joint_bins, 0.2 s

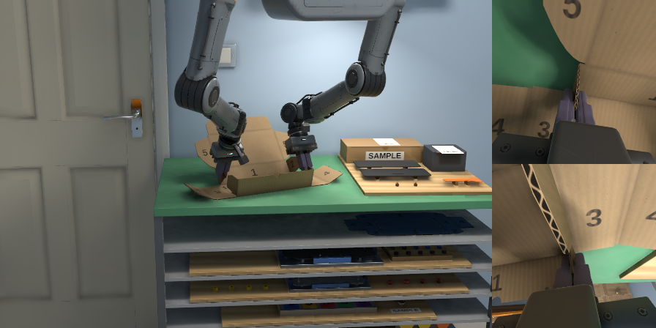R joints 6 -6 -1 63 -28 -100 32, 320 -145 892, -49 -1 -87, 1 -100 0, 6. L joints -1 18 -46 84 16 -50 37, 411 125 897, 48 1 -88, 2 -100 0, 6. Torso joints 711. Base. Camera -1400 851 1442, 88 -40 -25, -41 -91 0

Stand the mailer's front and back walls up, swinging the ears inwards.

147 126 133 95 134 122 122 0 127 131 118 128 145 140 124 0 128 128 128 128
